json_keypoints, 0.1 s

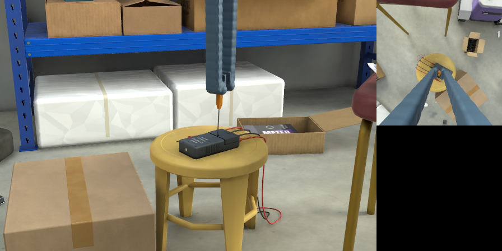R 764 -394 432, -1 0 -100, 3 100 0, 13. Camera 279 608 700, 47 -82 -32, -87 -49 0
{"arm": {"points": [764.4, -393.9, 552.3, 763.2, -410.2, 432.3, 764.3, -377.4, 432.3]}}

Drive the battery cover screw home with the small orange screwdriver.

{"arm": {"points": [763.9, -395.6, 551.8, 767.5, -408.8, 431.9, 759.5, -383.2, 431.8]}}
